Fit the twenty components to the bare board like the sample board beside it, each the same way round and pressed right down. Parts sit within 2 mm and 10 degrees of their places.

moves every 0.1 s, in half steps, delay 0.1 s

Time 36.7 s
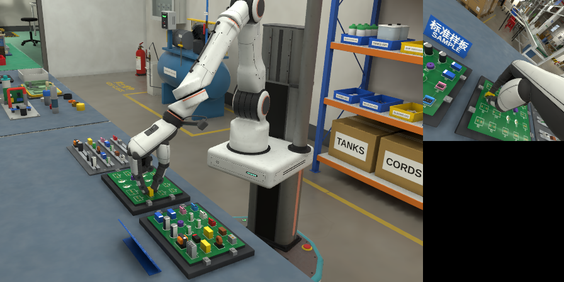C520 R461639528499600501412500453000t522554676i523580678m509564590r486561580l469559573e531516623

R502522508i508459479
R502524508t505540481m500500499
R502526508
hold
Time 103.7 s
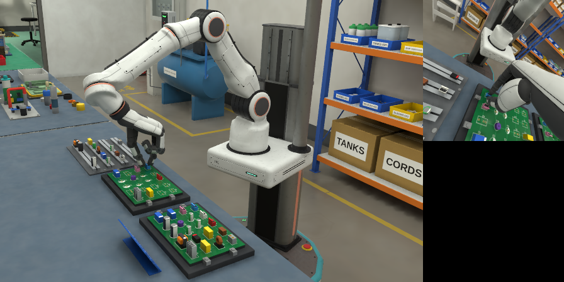C520 R452637574503600503589496545000t521553677i523580679m509562605r486557594l470555585e499531609

Rt500504500i501493499
Rt500500499i501496499
Rt501506498i502491497m500500499r500500499l500500499
Rm500500496r500500497l500501497
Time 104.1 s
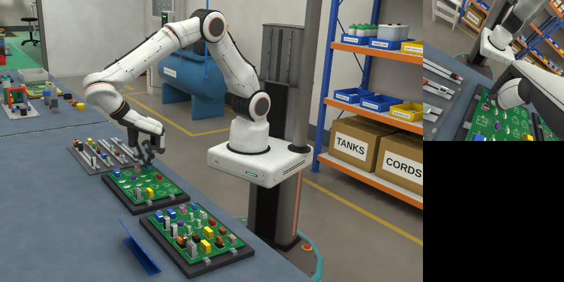C520 R452637574503600503589496545000t521555676i523576679m509562605r486557594l470555585e499531609

Ri501493498r500500496l501500496
Rm500500496r500500496l501501497
Rm500500497r500501497l500501497
hold
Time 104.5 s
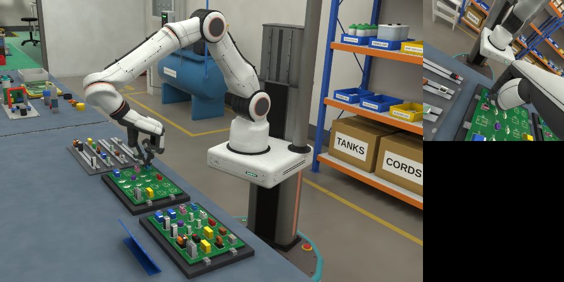C520 R452637574503600503589496545000t521556676i524574678m509562601r486557589l470556581e499531609

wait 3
R501504502
R501508502
R500510500
R499512498
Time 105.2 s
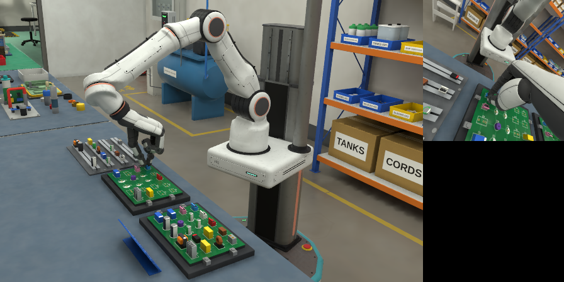C520 R452637574503600503589496545000t521556676i524574678m509562599r486558588l469557579e499531609

R499516498
R499520498
hold
hold
